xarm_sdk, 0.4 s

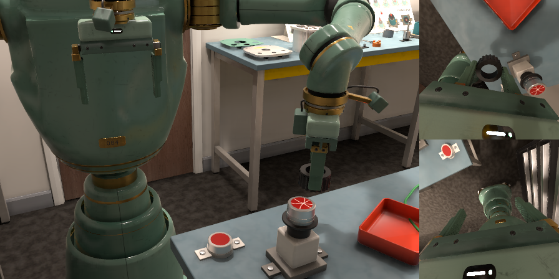R 348 20 239, 0 0 -100, 0 -100 0, 110. L 484 327 104, -1 0 -100, 87 -50 -1, 53. Camera 1022 -22 453, -87 26 -42, 28 96 0
right.set_servo_cartesian([347.9, 19.5, 238.6, -180.0, 0.0, 0.0])
right.set_gripper_position(850)
left.set_servo_cartesian([483.6, 326.7, 103.6, -179.7, 0.4, 60.0])
left.set_gripper_position(407)

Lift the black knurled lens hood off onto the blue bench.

right.set_servo_cartesian([348.2, 19.5, 238.5, -180.0, 0.0, 0.0])
left.set_servo_cartesian([474.6, 334.6, 32.3, -179.7, 0.3, 60.0])
left.set_gripper_position(331)
